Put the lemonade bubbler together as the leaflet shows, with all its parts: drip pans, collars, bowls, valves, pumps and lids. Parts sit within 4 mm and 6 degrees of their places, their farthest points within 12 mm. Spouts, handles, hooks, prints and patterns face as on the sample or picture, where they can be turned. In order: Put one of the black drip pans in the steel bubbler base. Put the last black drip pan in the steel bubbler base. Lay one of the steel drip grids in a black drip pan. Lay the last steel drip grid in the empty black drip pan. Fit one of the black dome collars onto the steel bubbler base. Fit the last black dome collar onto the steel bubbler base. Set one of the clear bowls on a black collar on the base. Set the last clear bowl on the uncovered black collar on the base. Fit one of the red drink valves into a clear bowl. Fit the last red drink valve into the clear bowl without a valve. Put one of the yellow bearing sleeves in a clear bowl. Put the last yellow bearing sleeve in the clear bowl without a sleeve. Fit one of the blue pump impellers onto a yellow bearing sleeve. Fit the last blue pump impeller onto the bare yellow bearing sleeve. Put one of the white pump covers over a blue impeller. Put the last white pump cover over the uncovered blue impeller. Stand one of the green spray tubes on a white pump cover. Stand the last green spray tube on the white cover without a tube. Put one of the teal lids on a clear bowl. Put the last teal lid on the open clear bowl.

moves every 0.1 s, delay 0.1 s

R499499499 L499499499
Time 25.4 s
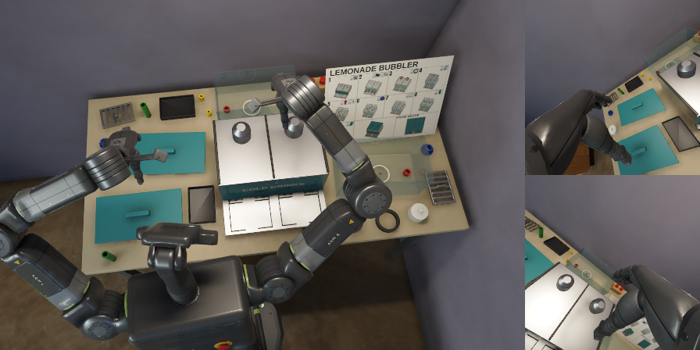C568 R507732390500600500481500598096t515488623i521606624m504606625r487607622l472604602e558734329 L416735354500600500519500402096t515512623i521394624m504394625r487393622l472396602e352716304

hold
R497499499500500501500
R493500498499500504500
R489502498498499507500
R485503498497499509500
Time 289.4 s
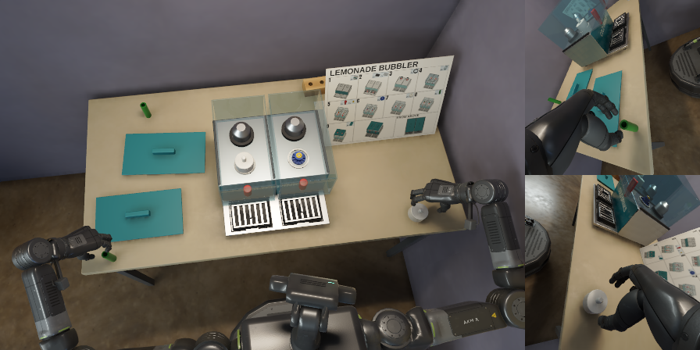C568 R628815345506600497409507540066t515506625i524587626m507587626r490540566l478539560e655773263 L372807309496600497420494441030t515475625i524430625m507430625r490460566l478461560e381773230

R501532497 L500512497
R501529498 L500507498
R500522499
R500514500t500502500i500498500m500498500
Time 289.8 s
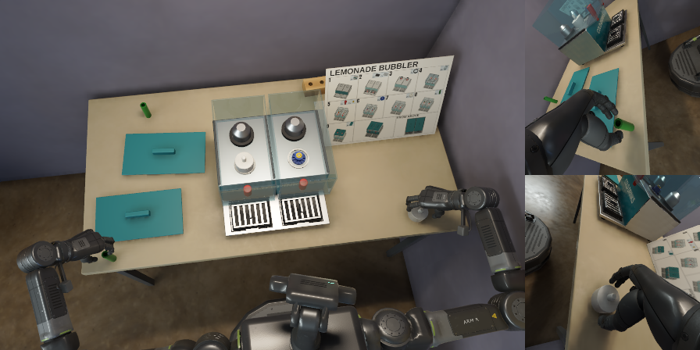C568 R628828344506600497409507540066t515506625i524587626m507587626r490540566l478539560e655773262 L372811308496600497420494441030t515475625i524430625m507430625r490460566l478461560e381774229

R500507500t500504500i500499500
R500503499t500508500i500497500m500496499r500500498l501500499
Rt500501500i499500500m500499500r500501500l501500500
R500499499i500499500r500500501
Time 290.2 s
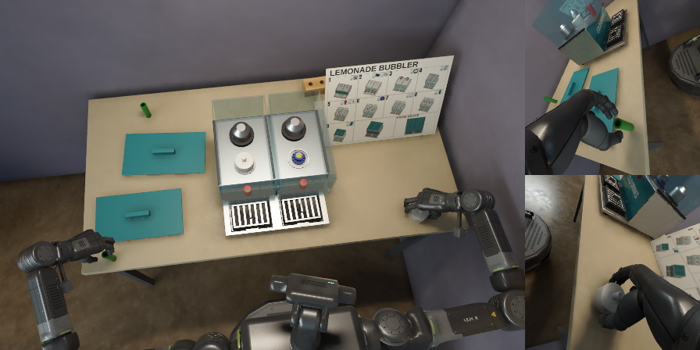C568 R628830344506600497409507540060t515510625i523585626m507585626r490540566l479539559e655773263 L372811308496600497420494441030t515475625i524430625m507430625r490460566l478461560e381774229

Rt500501500i500498500m500497500r500500501
Rt500504500i500496500m500495500
Ri500496500m500495500
Rt500499500i500495500m500499500
Ri500495500
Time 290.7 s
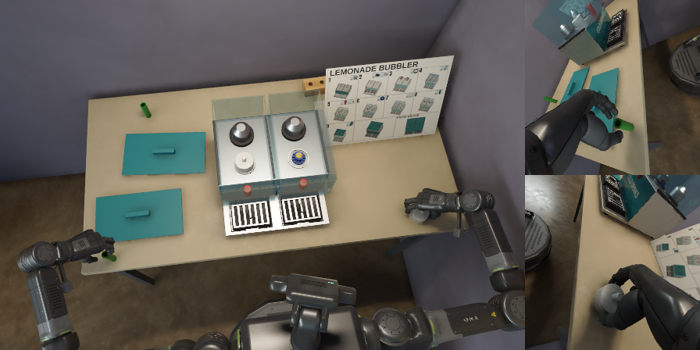C568 R628830344506600497409507540054t515512625i524581626m507581626r490540566l479539559e655773263 L372811308496600497420494441030t515475625i524430625m507430625r490460566l478461560e381774229

Ri500495500
Ri500498500
Rt501506499m500497499r500500499
Rt501511499i500497499m500495499r500500497l500500498
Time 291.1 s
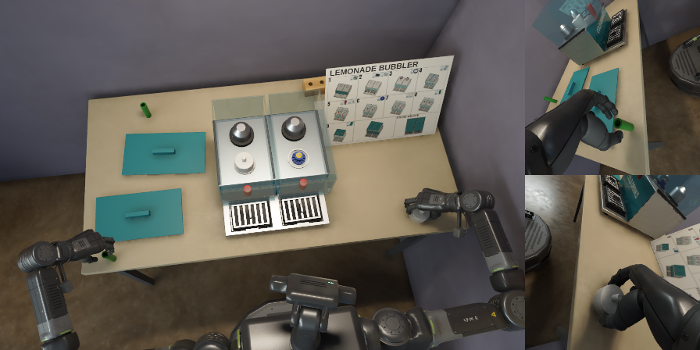C568 R628830344506600497409507540053t515512624i524578626m506580625r490540566l479539559e655773263 L372811308496600497420494441030t515475625i524430625m507430625r490460566l478461560e381774229

Rt501514499i499494499m500494499
Rm500494499r500500497l501500497
R500495499t500513499i499492499m500492499r500500497
R500491499r500500497l501501498
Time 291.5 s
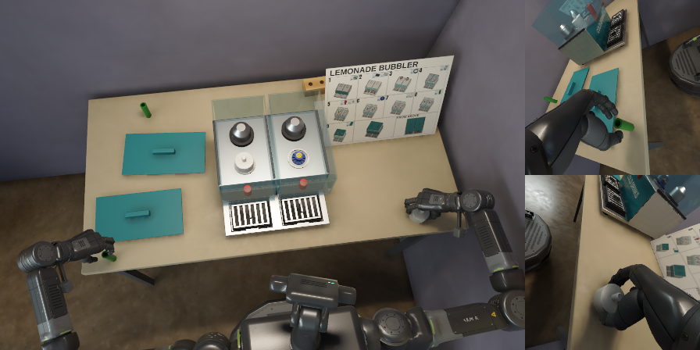C568 R628829344506600497409507540051t515513624i524578625m506580625r490540562l479539556e655773263 L372811308496600497420494441030t515475625i524430625m507430625r490460566l478461560e381774229

R501487499r500500497l500500498
R501486499r500500497l500500498
R500488500
R500492500r500501497l500501498
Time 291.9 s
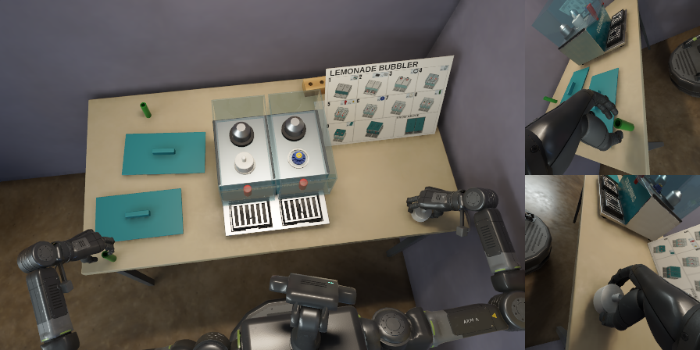C568 R628824344506600498409507540051t515513624i524578625m506579625r490540559l479540554e655773262 L372811308496600497420494441030t515475625i524430625m507430625r490460566l478461560e381774229

hold
hold
Rr500501499l500501499
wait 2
R494493501r499501499l500501499
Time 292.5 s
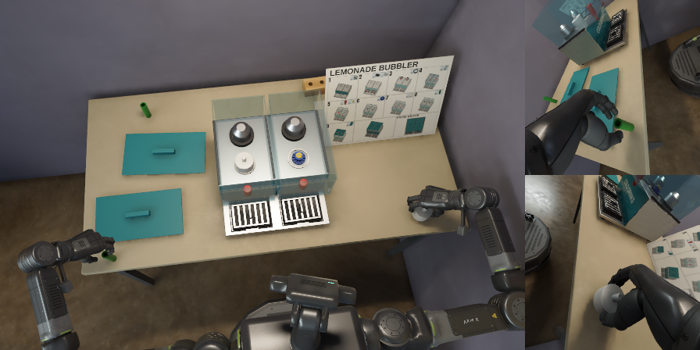C568 R628824344506600497409507540051t515512624i524578625m506579625r490541557l478541552e655773262 L372811308496600497420494441030t515475625i524430625m507430625r490460566l478461560e381774229

R487486503500502500500
R476476507500504500500
R467467509500506500500
R462462511500506500500
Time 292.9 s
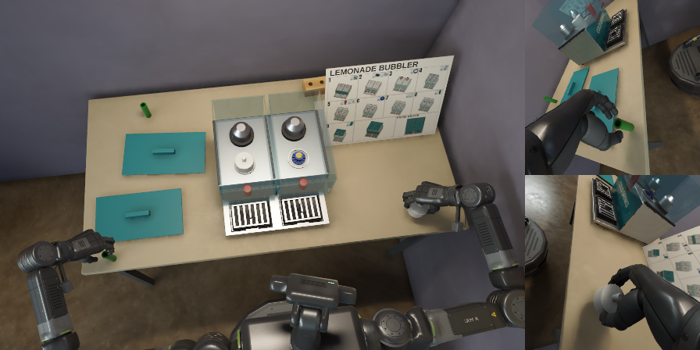C568 R617813348506600497411507546051t515512624i524578625m506579625r490542556l478542551e654773266 L372811308495600497420494441030t515475625i524430625m507430625r490460566l478461560e381774229

R461461511500506500500
R460460512500507500500
R461460512501507500500
R461460511501507500500e487495533
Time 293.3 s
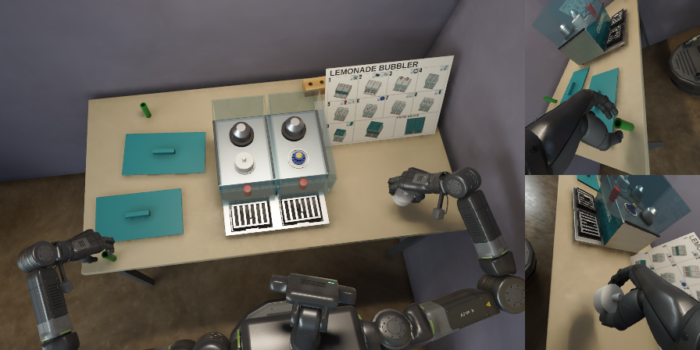C568 R600797354506600497416507554051t515512624i524578625m506579625r490542556l478542551e651775278 L372811308495600497420494441030t515475625i524430625m507430625r490460566l478461560e381774229

R461461511500507500500e485491534
R461461511500506500500
R461462512500506500500
R461460512501507500500
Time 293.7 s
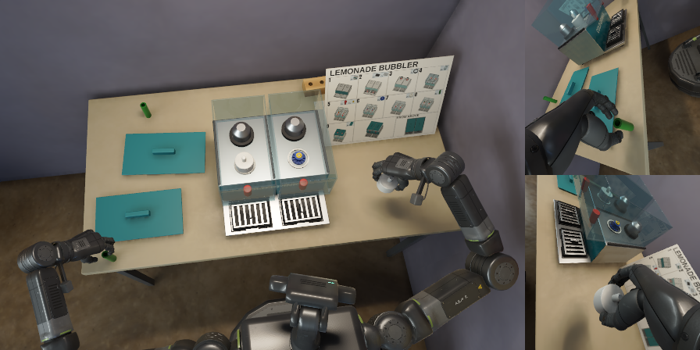C568 R583780359506600496422507562051t515512624i524578625m506579625r490542556l478542551e643770294 L372811308496600497420494441030t515475625i524430625m507430625r490460566l478461560e381774229

R462461511501507500500
R462461511500507500500
R461460511500506500500
R461460511501506500500
